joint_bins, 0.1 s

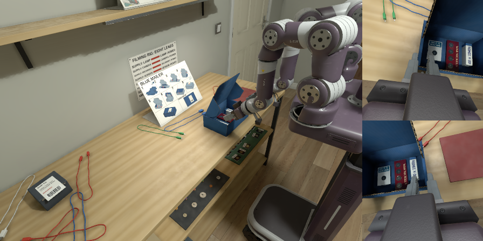R joints -27 5 81 95 28 -49 1, 409 -100 133, 74 -2 -67, -2 -100 0, 22. L joints -17 7 78 98 16 -51 0, 417 129 132, 74 -1 -68, -2 -100 -1, 22. Torso joints 796. Base. Camera -17 899 751, 58 -57 -58, -74 -66 -9

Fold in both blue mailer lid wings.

133 126 123 130 125 136 122 60 130 127 122 129 128 137 122 60 128 128 128 128
